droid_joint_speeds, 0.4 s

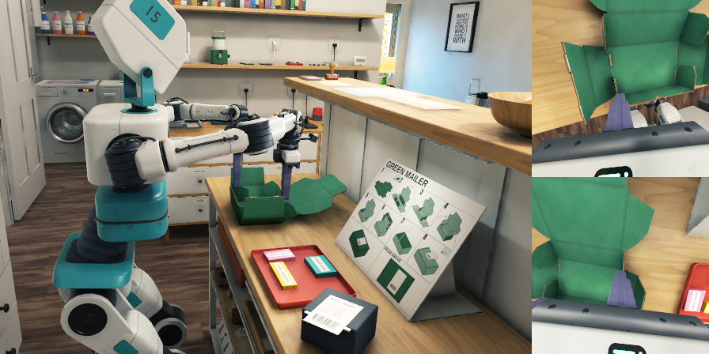R joints 101 -1 -98 61 106 -85 62, 516 55 900, 0 7 -100, -2 -100 -7, 0. L joints 89 70 -84 115 -78 87 -135, 389 273 877, -4 -21 -98, 1 -98 21, 0. Torso joints 280. Base. Camera 131 -1316 1400, 22 93 -29, 98 -22 3

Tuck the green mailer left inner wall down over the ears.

[-0.02, 0.05, 0.00, 0.15, -0.03, 0.04, 0.10, 1.00, 0.00, 0.00, 0.00, 0.00, 0.00, 0.00, 0.00, 1.00, 0.000, 0.000, 0.000, 0.000]
